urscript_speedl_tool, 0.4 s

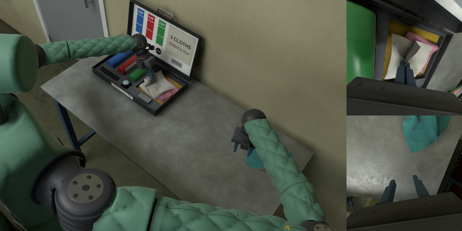R 321 1134 699, 0 100 1, 94 0 -34, 46. L -70 1258 1225, 33 91 -27, 69 -42 -58, 2. Base. Camera 1317, 3 79 61, 100 -3 0

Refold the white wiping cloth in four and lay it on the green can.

speedl(in_tool([0.000, 0.000, 0.000, 0.00, 0.00, 0.00]), a=5) # right
rq_move(149) # right
speedl(in_tool([-0.001, -0.010, 0.003, -0.02, -0.01, 0.00]), a=5) # left
rq_move(247) # left
set_base([0.000, 0.000, 0.000])
